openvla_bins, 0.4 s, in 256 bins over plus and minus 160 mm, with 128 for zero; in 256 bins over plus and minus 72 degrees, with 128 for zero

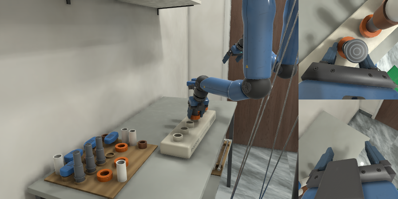R 544 -260 1582, -20 51 83, 94 -13 30, 94. L 252 85 1305, -5 74 67, 98 -9 17, 58. Base. Camera 542, -5 -96 -27

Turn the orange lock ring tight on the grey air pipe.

128 128 128 128 128 128 255 124 129 129 130 187 144 147 128 128 128
